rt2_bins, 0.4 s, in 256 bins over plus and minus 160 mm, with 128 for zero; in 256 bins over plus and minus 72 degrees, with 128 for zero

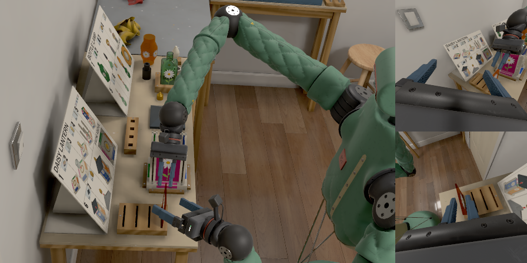R 723 22 920, 9 68 -73, 99 -11 2, 22. L 717 231 1037, 74 -67 -11, -64 -63 -43, 110. Camera 800 1238 2115, -10 -77 -63, -99 6 9

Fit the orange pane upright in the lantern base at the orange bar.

0 128 132 127 128 128 134 205 128 128 128 128 128 128 0
